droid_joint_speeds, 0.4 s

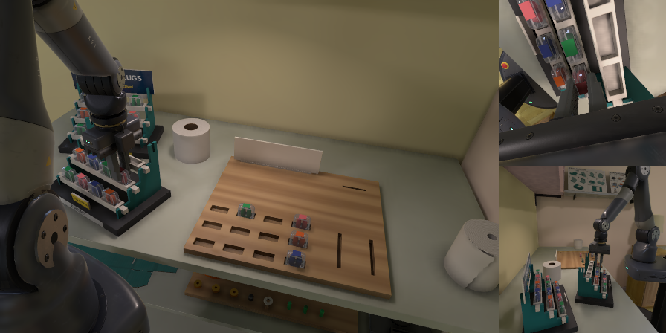R joints -30 30 110 0 40 -58, 364 178 849, 1 1 -100, 100 -3 1, 15. Torso joints 463. Base. Camera -40 -365 1320, 72 39 -58, 50 -86 5

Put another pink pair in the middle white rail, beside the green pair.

[0.00, 0.02, 0.00, 0.00, -0.02, 0.00, 0.88, 0.000, 0.000, 0.000, 0.000]
